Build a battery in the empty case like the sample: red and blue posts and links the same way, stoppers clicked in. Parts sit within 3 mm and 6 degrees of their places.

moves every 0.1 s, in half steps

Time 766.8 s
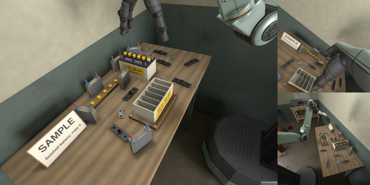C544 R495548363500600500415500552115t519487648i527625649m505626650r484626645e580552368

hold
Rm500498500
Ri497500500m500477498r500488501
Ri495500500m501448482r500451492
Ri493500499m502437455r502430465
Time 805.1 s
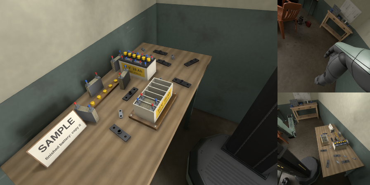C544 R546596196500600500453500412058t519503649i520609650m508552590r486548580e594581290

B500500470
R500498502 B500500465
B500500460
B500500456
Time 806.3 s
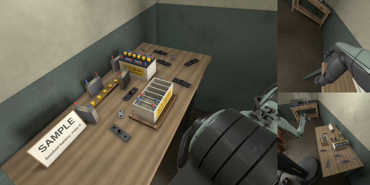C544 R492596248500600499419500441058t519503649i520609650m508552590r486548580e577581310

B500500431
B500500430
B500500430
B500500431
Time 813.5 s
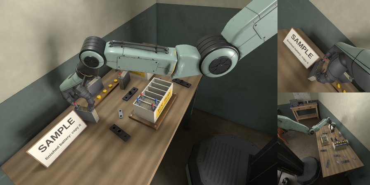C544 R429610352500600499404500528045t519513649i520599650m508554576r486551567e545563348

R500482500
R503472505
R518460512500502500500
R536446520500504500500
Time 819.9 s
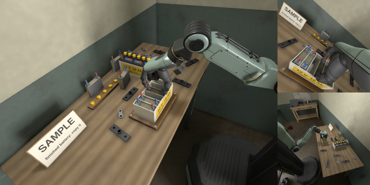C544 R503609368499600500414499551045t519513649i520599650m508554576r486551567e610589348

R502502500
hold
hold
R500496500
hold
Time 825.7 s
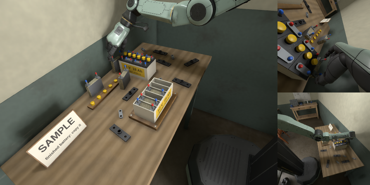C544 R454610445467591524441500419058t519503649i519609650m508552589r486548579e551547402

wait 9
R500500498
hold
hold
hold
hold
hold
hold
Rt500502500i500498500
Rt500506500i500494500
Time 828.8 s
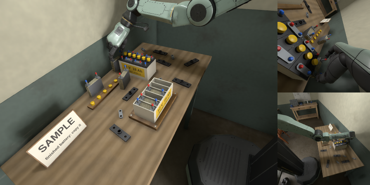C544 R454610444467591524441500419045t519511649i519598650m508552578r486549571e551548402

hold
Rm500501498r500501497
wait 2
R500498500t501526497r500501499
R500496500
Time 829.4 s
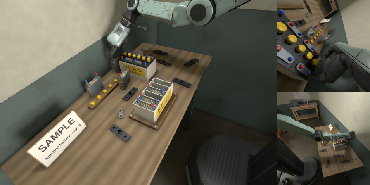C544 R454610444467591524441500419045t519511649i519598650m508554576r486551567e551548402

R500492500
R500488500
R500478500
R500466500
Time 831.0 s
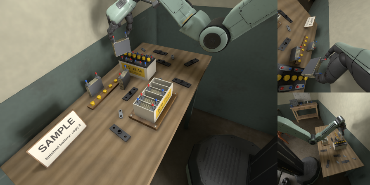C544 R468575425479592534414500448045t520512649i519598650m508554576r486551567e561566386

R552496430498542500500
R560502421500548498500
R571510411498556498500
R580516405498562500500
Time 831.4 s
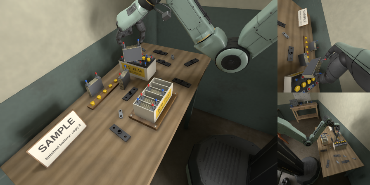C544 R480576410492592538402500480045t520512649i519598650m508554576r486551567e571578369

R584520406498564500500
R583524412498562498500
R579526419498560498500t499525497i503476497
R571526430500552498500
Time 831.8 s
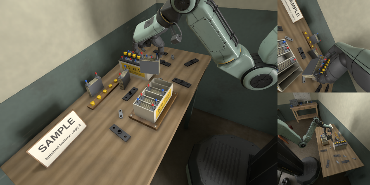C544 R501583389511593536405499531045t519512649i520598650m508554576r486551567e586585353

R560524444500542498500
R544516460498532498500
R530510474498522498500
R515506487500512498500
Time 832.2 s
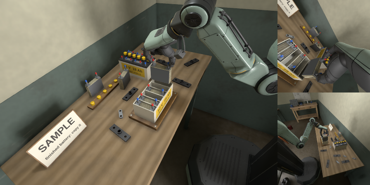C544 R510587381518593532414499551045t518512649i520598650m508554576r486551567e594587348

R505502495t502525497
hold
hold
hold
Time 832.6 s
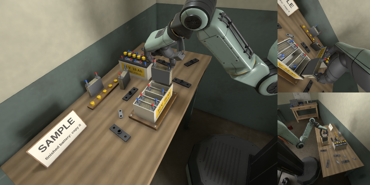C544 R510587381519593532414499552045t519512649i520598650m508554576r486551567e594587348

hold
R500498498
R502502498500502498500
R502504498503504497500
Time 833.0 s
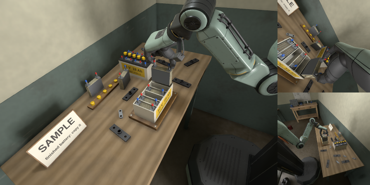C544 R511588381520592533415500552045t519512649i520598650m508554576r486551567e594587348

R502504498
R500504498502502498500
R500506498
R500506498
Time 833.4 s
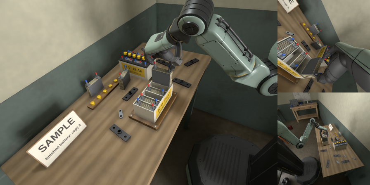C544 R511590381522592534416500554045t519512649i520598650m508554576r486551567e594587348

R500508498
R500508498
R500508500
R502508500
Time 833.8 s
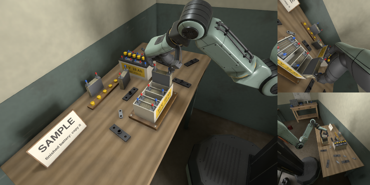C544 R511592381522592534416500553045t519512649i520598650m508554576r486551567e596588348

R502508500
R500508498
R500506498
R500506498
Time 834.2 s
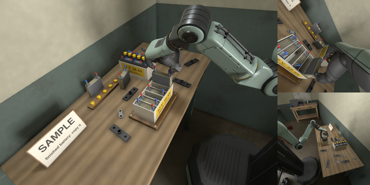C544 R511595381522592534416500554045t519512649i520598650m508554576r486551567e598588348

R500508500
R500508500
R500508500
R500506498
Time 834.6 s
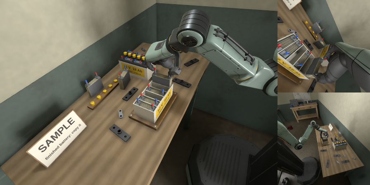C544 R511597381522592534416500554045t519512649i520598650m508554576r486551567e599588348

R500506498t502525497
R502508500
R502508500
R500508498500500502500
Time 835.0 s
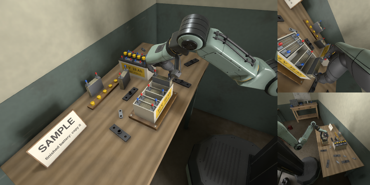C544 R511600381522592534416500554045t520512649i520598650m508554576r486551567e601588348

R498506498
R500506500
R500508500
R500508498
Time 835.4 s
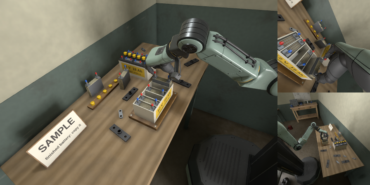C544 R511602381521592534415500553045t520512649i520598650m508554576r486551567e602588348

R500508498
R500508498
R500508500
R500508500
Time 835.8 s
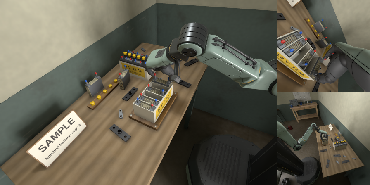C544 R511605381521592534415500553045t520512649i520598650m508554576r486551567e604588348

R500508500
R500506498
R500506498
R500508498
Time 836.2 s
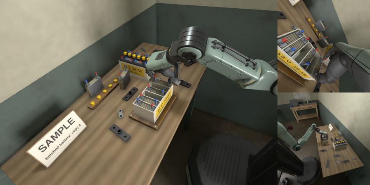C544 R511607381521592534415500553045t520512649i520598650m508554576r486551567e605589348

R500508500
R500506500
R500506500
R500504498
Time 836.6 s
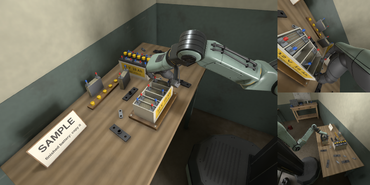C544 R511609381521592534416500553045t520512649i520598650m508554576r486551567e606589348

hold
hold
R500498500
hold
hold
hold
R500496500
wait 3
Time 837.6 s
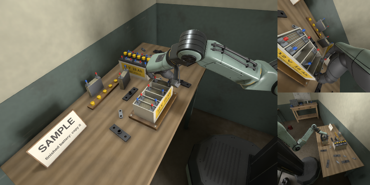C544 R511609381521592534415500553045t520512649i520598650m508554576r486551567e606589348

hold
R500502500t501513499i501488499
R500504500498500502500t499500500i500499500
Rt500499500i500501500
hold
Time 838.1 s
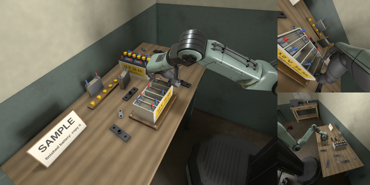C544 R511609381520592533415499553048t519510649i520600650m508554576r486551567e606589348

Rt501500500i500501500
Rt501499500
Rt501496500i501505500m500500501r500500501
Rt500492500i500509500m500499506r500498506
Rt500494500i500507500m500500507r500497508
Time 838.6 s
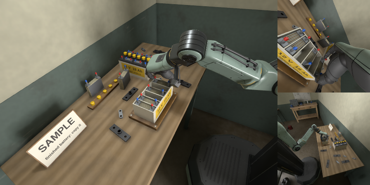C544 R511610380520592533415500553055t520505649i520606650m508553578r486551569e606589348

R500492500t500498500m500500507r500497508
R500478500m500500507r500499506
R490462506498508500500m500499506r500500504
R472454516495524503500
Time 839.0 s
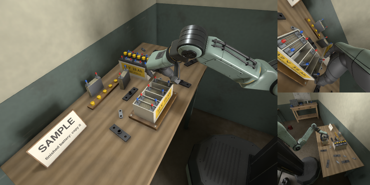C544 R511605381521592532417500555058t520503649i520609650m508552588r486548578e603588348

R451456526492538508500r500500502
R435466537490552510500
R427476543489560512500
R427484543491562514500
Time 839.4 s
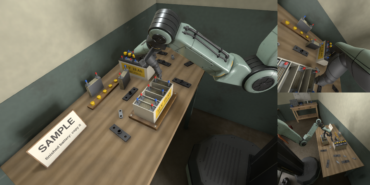C544 R498598388523596516442500582058t520503649i520609650m508552589r486548580e580584350

R429492544492564517500
R431496542494564519500
R431500544496562520500
R431506544500562520500
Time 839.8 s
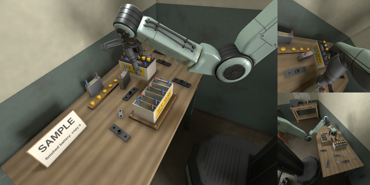C544 R482597397514599501488500599058t520503649i520609650m508552589r486548580e560574355

R434510541502560519500
R441514534502552517500
R455518529503542513500
R471522518502528509500
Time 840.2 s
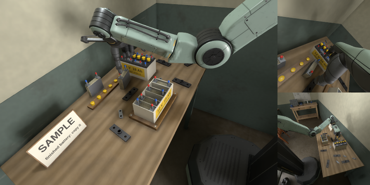C544 R468600405503600499528500596058t520503649i520609650m508552589r486548580e545562360

R484518509503514507500
R493508503501506504500
hold
R502500500
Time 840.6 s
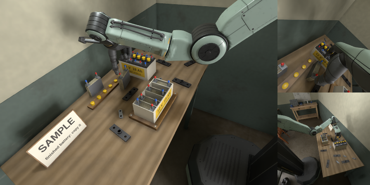C544 R466603406500600500535500594058t520503649i520609650m508552589r486548580e543560360

hold
hold
hold
R500508500
R498518500
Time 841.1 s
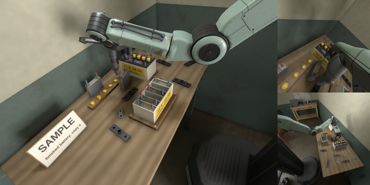C544 R466603406500600500534500594058t520503649i520609650m508552589r486548580e543561360

R498526500500498500500
R500528500
R502524498
R500516498
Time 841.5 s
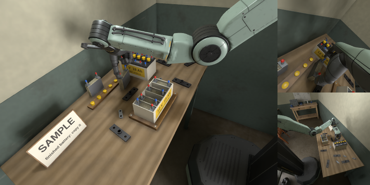C544 R466609406500600500534500594058t520503649i520609650m508552589r486548580e544561360

R500508500
hold
hold
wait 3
R498500500
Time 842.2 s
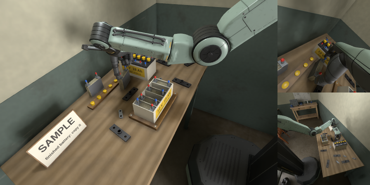C544 R466610406500600500534500594058t520503649i520609650m508552589r486548580e544562360

hold
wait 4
Rt500504500i500497500
Rt500508500i500493500
Rt500510500i500490500
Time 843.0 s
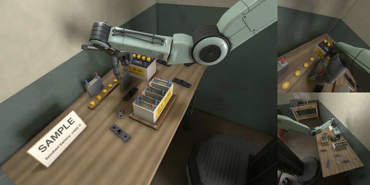C544 R466610406500600500534500594053t520507649i520606650m508552589r486548580e544561360

Rt500511500i500489500
Rt500502500i500498500
Rt500509500i501490500m500500498r500501497
Rt501518499i502481499m500500496r500500496
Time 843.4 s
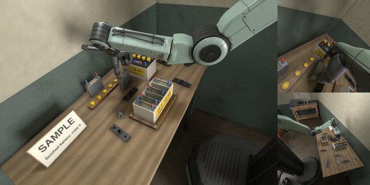C544 R466610406500600500534500594045t520512649i520601650m508552588r486549578e544561360

Rt501522498i502477498
Rt501524497i502475497m500500496r500500497
Rt501524497m500500496r500500497
Rm500500496r500500497
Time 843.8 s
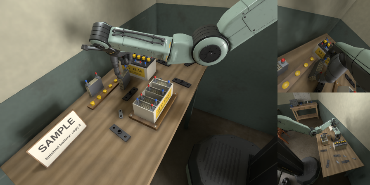C544 R466610406500600500534500594044t520513649i520600650m508552582r486548574e544561360

Rm500500496r500501497
Rm500500496r500501497
hold
Rm500501497r500501497
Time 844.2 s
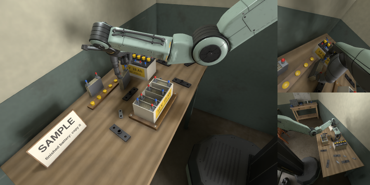C544 R466610406500600500534500594044t520513649i520600650m508552578r486549571e544561360

hold
hold
R500498500m500501499r500502498
R500496500
R500494500
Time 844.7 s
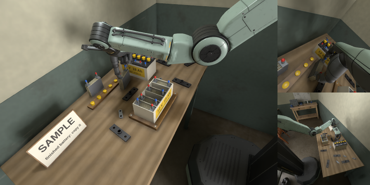C544 R466610406500600500534500594045t520513649i520600650m508554576r486552567e544561360

R500490500
R502482498
R503474497
R508462483502490500500
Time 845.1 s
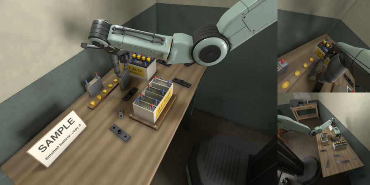C544 R466608406500600500534500594045t520513649i520600650m508554576r486552567e544561360

R513448468500478500500
R523444454500468500500
R530446447500462500500
R533448442500456500500
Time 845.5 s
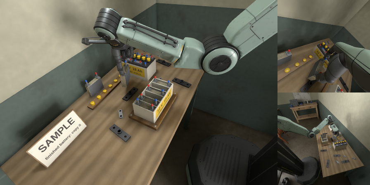C544 R470597396500600500512500599045t520513649i520600650m508554576r486552567e552569355

R536446440500452500500
R541448435500450498500
R545450434500448498500
R550450431498442500500
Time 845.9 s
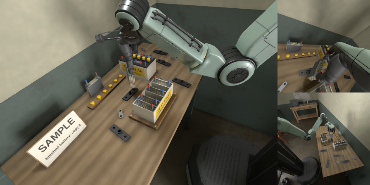C544 R479586382500600501473499596045t520513649i520600650m508554576r486552567e563576350

R556454432498440500500
R560462431498438500500
R559476437498438500500
R554490449498446500500
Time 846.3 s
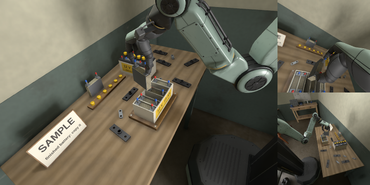C544 R492579368500600501433499574045t520513649i520600650m508554576r486552567e577582348

R544508460498458500500
R531528472498468498500
R520534484498480498500
R510530494498492500500
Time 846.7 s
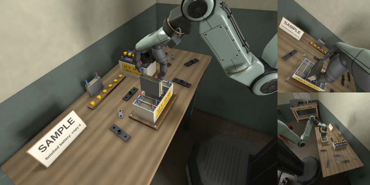C544 R499584361501600501416500555045t520513649i520600650m508554576r486552567e589586348

R502518498
hold
hold
hold
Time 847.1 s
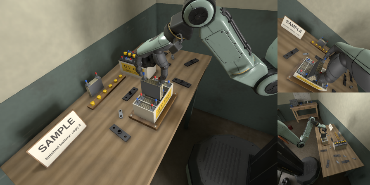C544 R500587361500600500416500554045t520513649i520600650m508554576r486552567e592587348

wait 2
R502498500500498500500
R502502502
R501504504502498500500
R501502504
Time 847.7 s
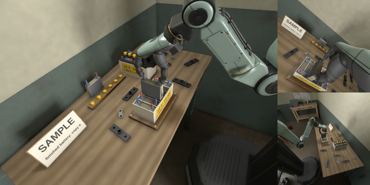C544 R500588361500600500415500553045t520513649i520600650m508554576r486552567e593587348

R502502502
R500506500
R500508500
R500508500
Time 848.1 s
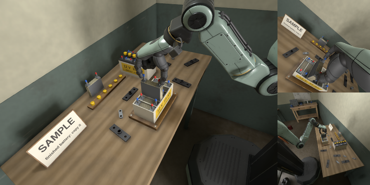C544 R499590362500600501415500553045t520513649i520600650m508554576r486552567e594587348

R502506500
R502506500
R500506500
R500508500
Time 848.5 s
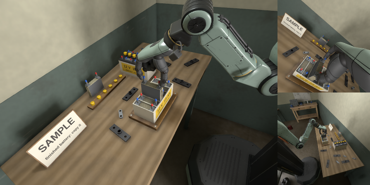C544 R500592362500600501415500553045t520513649i520600650m508554576r486552567e596587348

R500508498
R502506498
R502506500
R502508500
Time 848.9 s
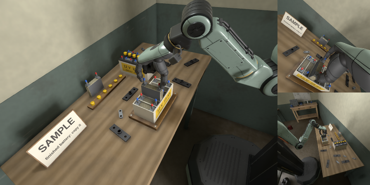C544 R500595362500600501415500553045t520513649i520600650m508554576r486552567e597588348

R500508500
R500506500
R500506500
R500506500
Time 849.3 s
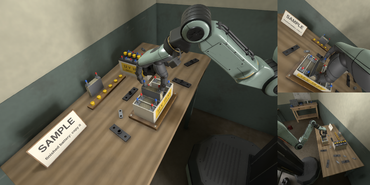C544 R500598362500600501415500553045t520513649i520600650m508554576r486552567e599588348

R502508500
R502508500
R502508500
R500506500
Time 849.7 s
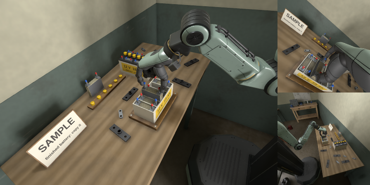C544 R500600362500600501415500553045t520513649i520600650m508554576r486552567e601588348

R500506500
R500506500
R500508498
R500506498
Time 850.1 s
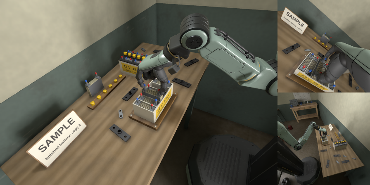C544 R500603362500600501415500553045t520513649i520600650m508554576r486552567e602588348

R502506500
R502506500
R502508500
R500508500
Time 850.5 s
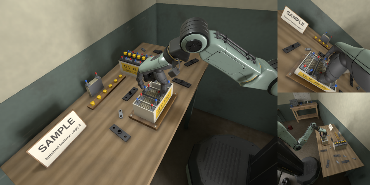C544 R500605362500600501415500553045t520513649i520600650m508554576r486552567e603588348

R500508500
R500506500
R500506500
R500506500
